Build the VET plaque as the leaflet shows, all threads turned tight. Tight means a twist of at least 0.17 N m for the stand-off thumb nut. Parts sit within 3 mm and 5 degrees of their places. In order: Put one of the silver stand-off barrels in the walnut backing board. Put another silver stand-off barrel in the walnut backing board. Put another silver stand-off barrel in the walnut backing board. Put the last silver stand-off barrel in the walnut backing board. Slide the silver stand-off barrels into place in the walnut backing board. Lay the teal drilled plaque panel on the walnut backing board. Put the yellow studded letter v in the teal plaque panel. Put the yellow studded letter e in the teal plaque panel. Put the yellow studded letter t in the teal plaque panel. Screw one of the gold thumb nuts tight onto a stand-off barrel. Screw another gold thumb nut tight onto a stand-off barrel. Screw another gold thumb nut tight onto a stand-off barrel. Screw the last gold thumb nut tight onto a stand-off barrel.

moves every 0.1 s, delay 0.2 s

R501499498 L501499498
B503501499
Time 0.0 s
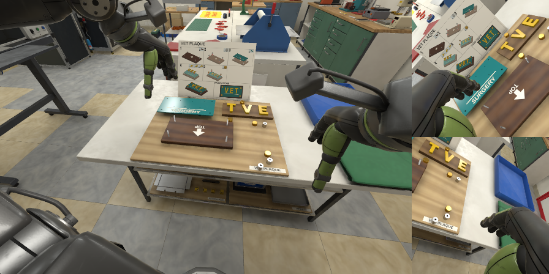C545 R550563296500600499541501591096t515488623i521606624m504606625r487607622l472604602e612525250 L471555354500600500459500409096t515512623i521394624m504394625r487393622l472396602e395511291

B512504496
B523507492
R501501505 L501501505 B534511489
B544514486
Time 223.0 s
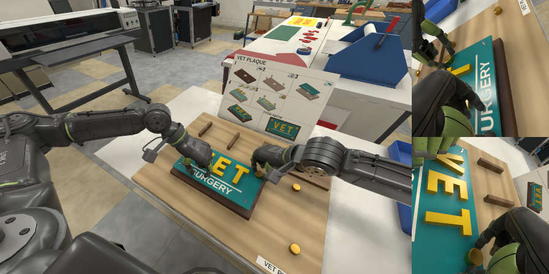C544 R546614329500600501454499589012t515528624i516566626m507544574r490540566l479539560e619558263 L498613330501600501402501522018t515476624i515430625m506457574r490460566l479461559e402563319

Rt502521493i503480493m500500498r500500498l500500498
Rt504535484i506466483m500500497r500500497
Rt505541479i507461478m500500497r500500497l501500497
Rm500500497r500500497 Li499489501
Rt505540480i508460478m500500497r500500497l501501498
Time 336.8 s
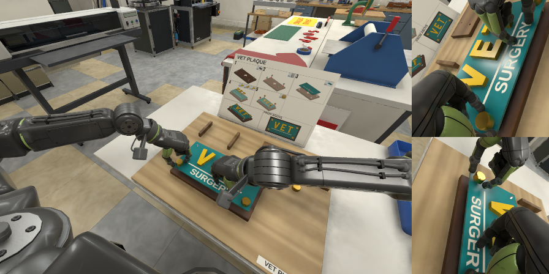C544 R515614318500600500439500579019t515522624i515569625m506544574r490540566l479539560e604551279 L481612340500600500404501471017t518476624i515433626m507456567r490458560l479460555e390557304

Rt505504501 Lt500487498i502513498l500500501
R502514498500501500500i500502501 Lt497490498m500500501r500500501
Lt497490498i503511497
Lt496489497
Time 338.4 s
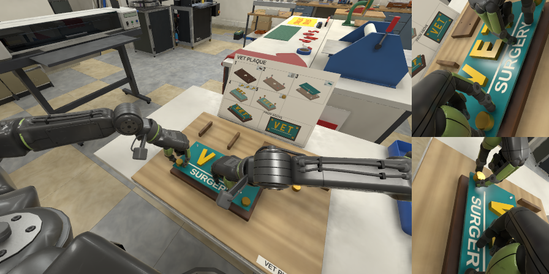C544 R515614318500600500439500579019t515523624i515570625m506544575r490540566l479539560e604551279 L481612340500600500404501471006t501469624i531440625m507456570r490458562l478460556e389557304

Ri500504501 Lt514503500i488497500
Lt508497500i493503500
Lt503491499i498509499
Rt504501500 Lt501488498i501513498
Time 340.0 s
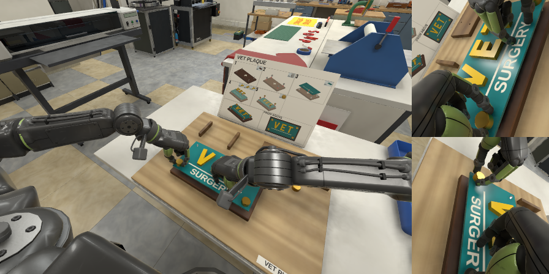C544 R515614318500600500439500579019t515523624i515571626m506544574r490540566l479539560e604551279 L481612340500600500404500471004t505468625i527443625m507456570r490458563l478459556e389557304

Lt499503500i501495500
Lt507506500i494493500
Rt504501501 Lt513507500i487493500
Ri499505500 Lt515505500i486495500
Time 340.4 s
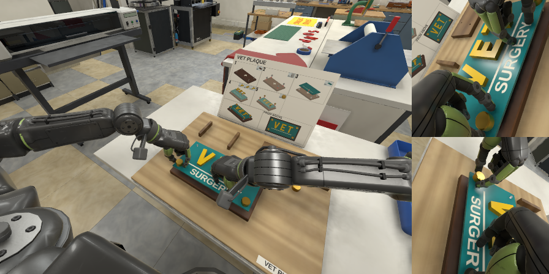C544 R515614318500600500439500579019t515523624i515571626m506544574r490540566l479539560e604551279 L481612340500600500404501471008t501470624i531439626m507456570r490458563l478459556e389557304

Lt510500500i490500500
Lt505493499i497507499
Ri499502500 Lt501488498i500512498
Rt504501500i499501500 Lt501488497i502513497
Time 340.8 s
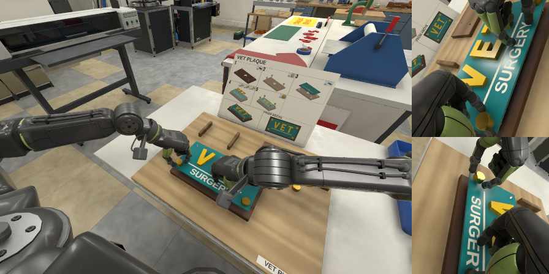C544 R515614318500600500439500579020t515523625i515573625m506544575r490540566l479539560e604551279 L481612340500600500404501471015t517474624i515434626m507456570r490458563l478459556e389557304

Lt498490497
Lt497490497i503511497
Ri500500501 Lt496489498i504511497
Lt495488498i504512497
Lt495487498i504512497
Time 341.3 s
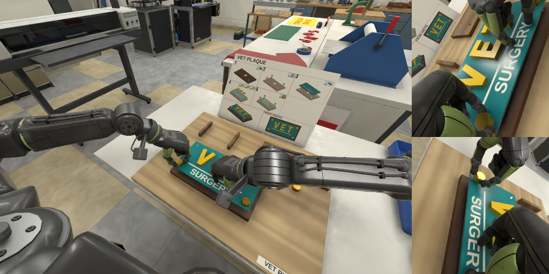C544 R515614318500600500439500579021t515523624i514573625m506544575r490540566l479539560e603551279 L481612340501600500404501471010t517471624i516437626m507456570r490458563l478459556e390557304

Ri500499500 Lt496486497i504513496
Lt497486497
Lt498486498i501512497
Lt500486498i499511497
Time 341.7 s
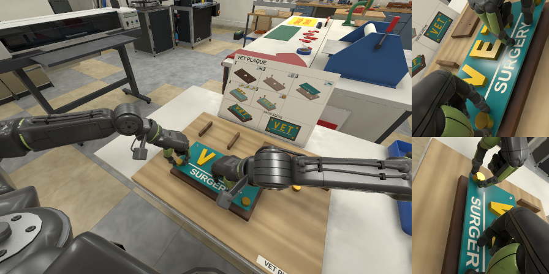C544 R515614318500600500439500579021t515522624i515572626m506544574r490540566l479539560e604551279 L481612340500600500404501471007t510470625i523440626m507456570r490458563l478459556e389557304

Lt495498499i504500500
Ri501498500 Lt494500499i505497500
Lt496502499i502495500
Rt505503500 Lt503505500i497493500
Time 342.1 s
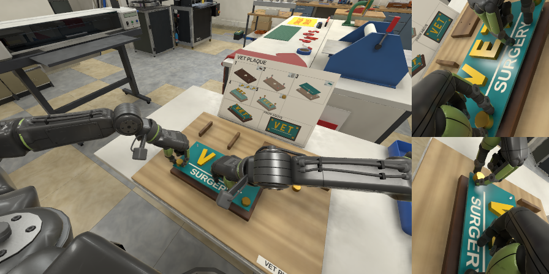C544 R515614318500600500439500579021t515522624i515572626m506544574r490540566l479539560e604551279 L481612340500600500404500471003t505468625i528444625m507456570r490458563l478459556e390557304

Lt511507500i489493500
Rt504503500 Lt516506500i486494500
Ri500497499 Lt513502500i489498500
Lt507497499i495504499
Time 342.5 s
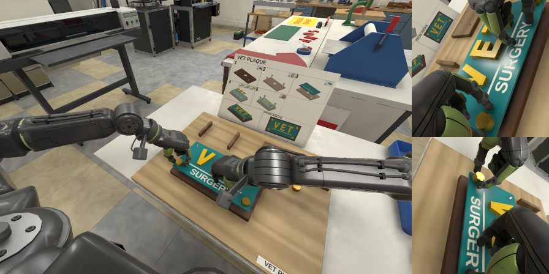C544 R515614318500600500439500579021t515522624i515572626m506544574r490540566l479539560e604551279 L481612340500600500404501471011t506472624i526436625m507456570r490458563l478459556e390557304

Rt504504500 Lt502490498i499510498
Lt500487498i501513498
Lt497489498
Ri500498501 Li502511498
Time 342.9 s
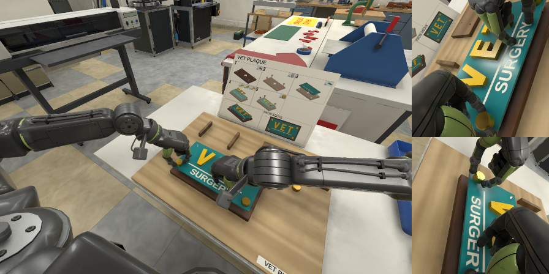C544 R515614318500600500439500579020t515522624i515571625m506544574r490540566l479539560e604551279 L481612340500600500404501471012t518472624i516436625m507456570r490458563l478459556e390557304

Lt496489497i503511497
Rt504504501 Li504512496
Lt495488497i505512496
Ri500499500 Lt495487498i504512497
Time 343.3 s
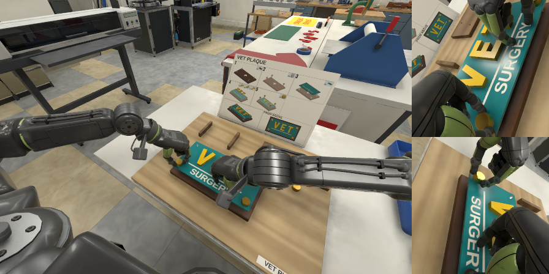C544 R515614318500600500439500579020t515522624i515570625m506544574r490540566l479539560e603551279 L481612340501600500404501471010t516471624i516437626m507456570r490458563l478459556e389557304

Lt496486498i504512497
Lt497485498i502512497
Ri500499500 Li500512497
Lt495497499i503501500
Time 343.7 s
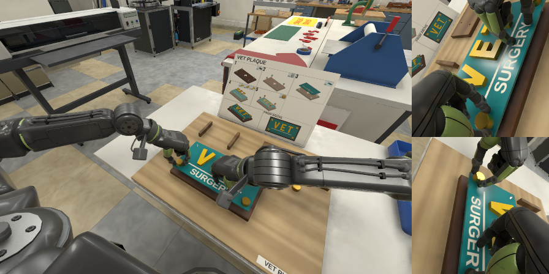C544 R515614318500600500439500579019t515523625i515570626m506544574r490540566l479539560e604551279 L481612340500600500404501471007t510470625i524440626m507456570r490458563l478459556e389557304

Lt494499499i504498500
Rt504503500 Lt495500499i504496500
Lt500503499i500494500
Ri500500499 Lt508507500i493493500
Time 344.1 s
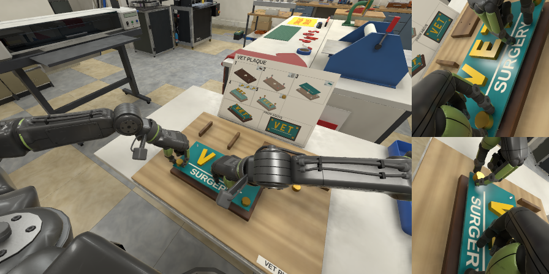C544 R515614318500600500439500579019t515523625i515570626m506544574r490540566l479539560e604551279 L481612340500600500404500471004t503468624i529443626m507456570r490458563l478459556e390557304

Rt503504499 Lt514507500i486493500
Lt514505500i486496500
Lt509499500i492501500
Lt504492499i498508499
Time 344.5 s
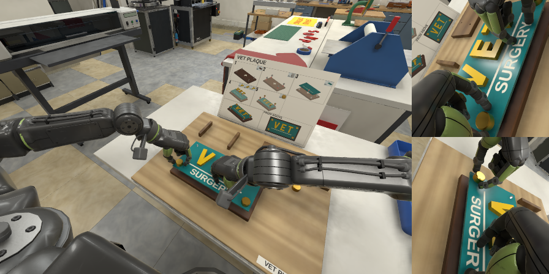C544 R515614318500600499439501579019t515523624i515570625m506544575r490540566l479539560e603551279 L481612340500600500404501471014t509474624i523435626m507456570r490458563l478459556e390557304

Rt504503500 Lt501487498i501513498
Ri501501501 Lt498489498i502513497
hold
Lt497490498i503511497
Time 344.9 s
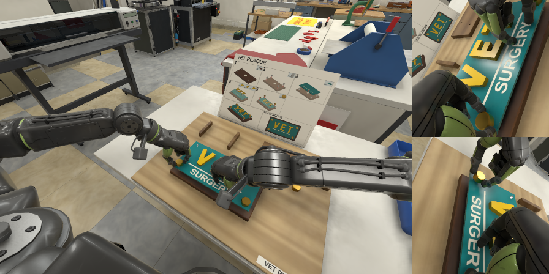C544 R515614318500600500439500579019t515523624i515570625m506544575r490540566l479539560e603551279 L481612340500600500404501471010t518471624i515437626m507456570r490458563l478459556e389557304

Rt503503501i500501501 Lt496489497i503511496
Lt495488497i504512496
Ri500502501 Lt495487497i504512496
Rt503503501 Lt496486498i504512497
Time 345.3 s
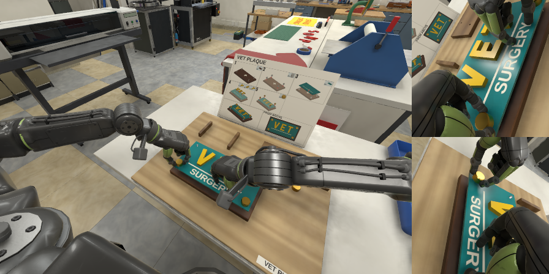C544 R515614318500600500439500580019t515523624i516570625m506544575r490540566l479539560e604551279 L481612340500600500404501471010t515471624i518438626m507456570r490458563l478459556e389557304

Ri500502501 Lt497485498i503512497
Li501512497
Ri499502500 Lt495496499i503502500
Lt494498499i503498500
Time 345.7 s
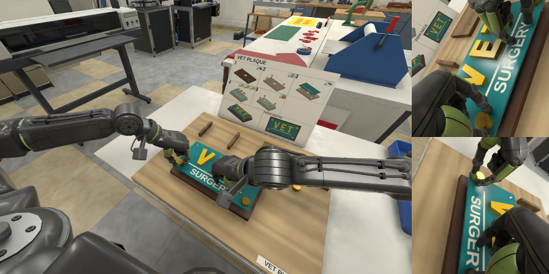C544 R515614318500600500439500580019t515523625i515570626m506544575r490540566l479539560e604551279 L481612340500600500404500471005t508469625i526443625m507456570r490458563l478459556e389557304

Lt494500499i504497500
Lt498502499i502496500
Rt504502500 Lt505505499i496493500
Lt512507500i488493500
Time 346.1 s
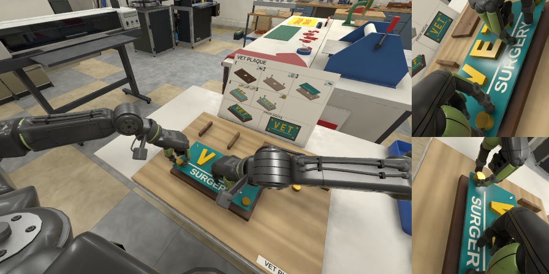C544 R515614318500600500439501579019t515523625i515571625m506544575r490540566l479539560e604551279 L481612340500600500404501471005t501468624i531441625m507456570r490458563l478459556e390557304

Lt515506500i485494500
Rt504502500 Lt512501500i490499500
Lt506495499i496505499
Ri500502500 Lt502489498i500511498
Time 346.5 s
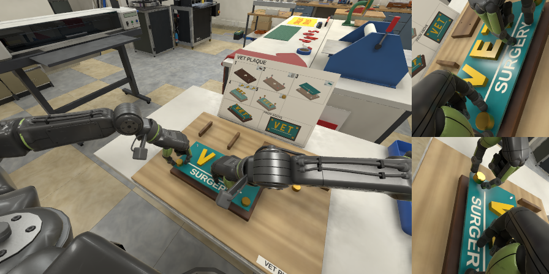C544 R515614318500600500439500579019t515523625i515571625m506544575r490540566l479539560e603551279 L481612340500600500404501471016t514475624i518433625m507456570r490458563l478459556e390557304

Rt504502500 Lt500487498i501513498
Lt497490498
Lt497490498i502511497
Lt496489498i503511497
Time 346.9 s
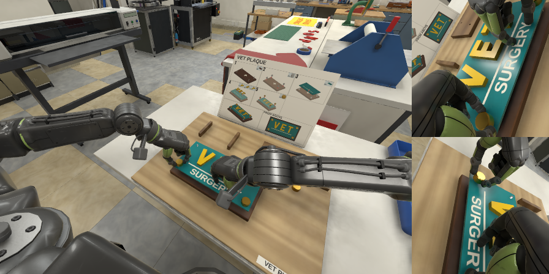C544 R515614318500600500439500579019t515523624i515571625m506544575r490540566l479539560e603551279 L481612340500600500404501471010t518471624i515437626m507456570r490458563l478459556e390557304

R502514499t504502500 Lt496488497i505512496
Lt495487497i505512496
Lt495486497i504512496
Lt496486498i503512497
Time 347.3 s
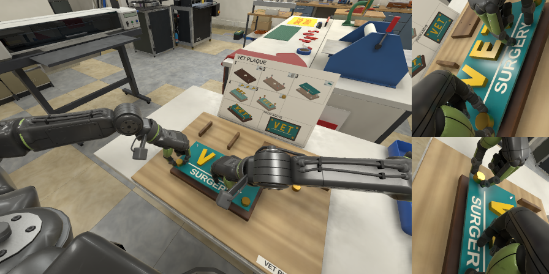C544 R515614318500600500439500579020t515523624i515571625m506544575r490540566l479539560e603551279 L481612340500600500404501471009t514471624i519438626m507456570r490458563l478459556e389557304

Lt498485498i502512497
Rt504502501 Li500512497
Ri499501501 Lt495497499i503500500
Lt494500499i504497500
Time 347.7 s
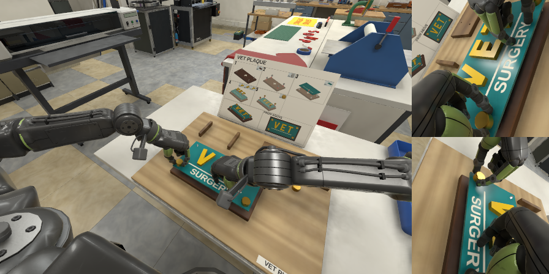C544 R515614318500600500439500579020t515523624i515571625m506544575r490540566l479539560e604551279 L481612340500600500404500471004t506468625i527443625m507456570r490458563l478459556e389557304

Rt505502501 Lt496501499i504496500
Ri500502501 Lt502504499i499494500
Lt509507500i491493500
Lt515507500i486494500
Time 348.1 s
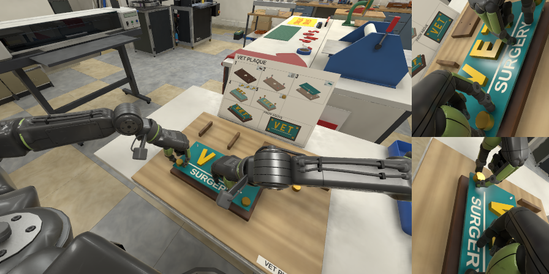C544 R515614318500600500439500579020t515522624i515570626m506544574r490540566l479539560e604551279 L481612340500600500404501471006t501469624i531440625m507456570r490458563l478459556e390557304

Rt505503500 Lt514503500i488497500
Lt508497500i493503500
Ri499503500 Lt503491499i498509499
Lt501488498i501513498
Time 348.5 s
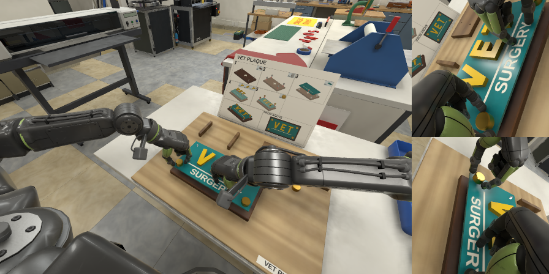C544 R515614318500600500439500579019t515523625i515570626m506544574r490540566l479539560e604551279 L481612340500600500404501471015t517475624i517434625m507456570r490458563l478459556e390557304

Lt498489497i502512497
Lt497490498
Lt497489498i503511497
Lt496489498i504511497
Lt495488497i504512496
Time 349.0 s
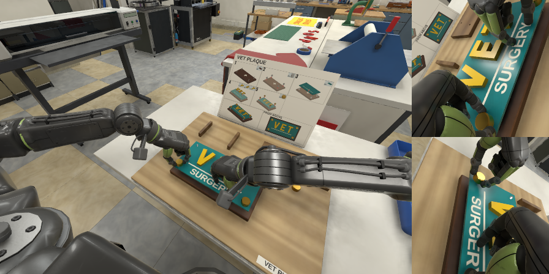C544 R515614318500600500439500579019t515523624i515571625m506544575r490540566l479539560e604551279 L481612340501600500404501471010t517471624i516437626m507456570r490458563l478459556e389557305

Lt495487497i504512496
Lt495486497i503513496
Lt497485498i503513497
hold
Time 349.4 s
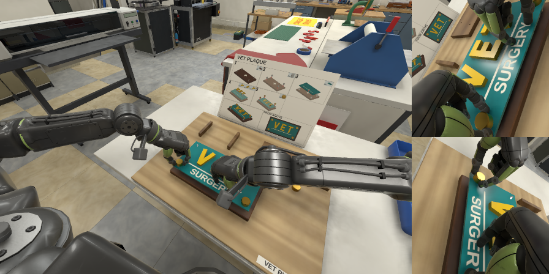C544 R515614318500600500439500579019t515523624i515571625m506544575r490540566l479539560e604551279 L481612340500600500404500471008t511470624i522440625m507456570r490458563l478459556e389557305

Lt495496499i503501500
Lt494499499i504498500
Lt494500499i504496500
Lt499502499i501495500
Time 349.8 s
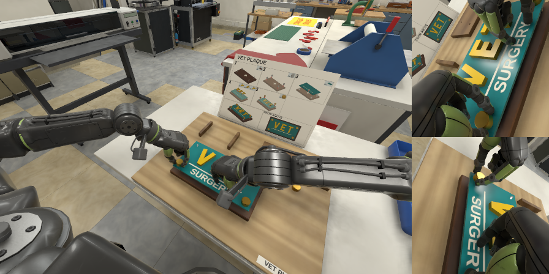C544 R515614318500600500439500579019t515523624i515571625m506544575r490540566l479539560e604551279 L481612340500600500404500471004t505468625i528443625m507456570r490458563l478459556e390557304

Lt507506500i494493500
Lt513507500i487493500
Rt505502500 Lt515505500i486495500
Lt511500500i491500500
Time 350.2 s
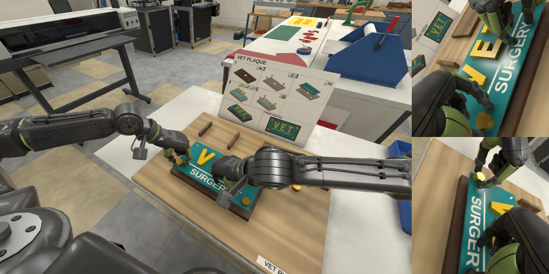C544 R515614318500600500439500579019t515523624i515571625m506544575r490540566l479539560e604551279 L481612340500600500404501471011t505472624i527436625m507456570r490458563l478459556e390557304

Lt505494499i497507499
Lt501488498i500512498
Lt500488498i501513498
Lt498490498
